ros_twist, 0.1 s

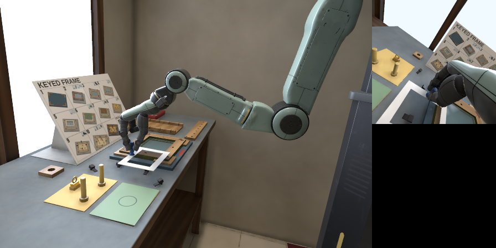R 405 457 69, 0 7 -100, 69 72 5, 2, tips 20 45 149, 31 66 151, 8 67 150, -14 52 68. Base. Camera -340 678 374, 84 -47 -28, -47 -88 7

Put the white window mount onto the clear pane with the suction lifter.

twist: {linear: {x: 0.198, y: -0.122, z: -0.001}, angular: {x: 0.00, y: 0.00, z: 0.00}}
gripper: {position: 0.000}
thumb: {thumb_x: 0.000, thumb_y: 0.000, thumb_z: 0.000}
index: {index_x: 0.000, index_y: 0.000, index_z: 0.000}
middle: {middle_x: 0.000, middle_y: 0.000, middle_z: 0.000}
ring: {ring_x: 0.000, ring_y: 0.000, ring_z: 0.000}
cmd_vel: {linear: {x: 0.000, y: 0.000}, angular: {z: 0.00}}
